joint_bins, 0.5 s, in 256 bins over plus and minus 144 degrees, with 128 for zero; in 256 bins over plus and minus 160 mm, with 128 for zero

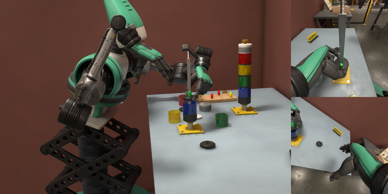R joints 27 75 53 124 91 -115 24, 379 -400 280, 0 0 -100, 100 0 0, 96, tips 15 -12 123, 21 106 124, 4 106 125, -13 107 122, -28 104 102. L joints 87 20 -54 100 90 -74 26, 470 -116 147, -46 -32 -83, -56 83 0, 35, tips 16 -13 124, 15 -80 125, 6 -45 63, -10 -43 56, -22 -42 51. Torso joints 93. Base. Camera 653 -1645 580, -23 94 -27, 97 22 -6

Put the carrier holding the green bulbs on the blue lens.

128 128 128 128 128 128 128 255 128 128 128 128 128 128 128 128 128 128 128 128 128 128 128 127 128 127 128 127 129 127 51 128 128 128 128 128 128 128 128 128 128 128 128 128 128 128 128 128 128 128
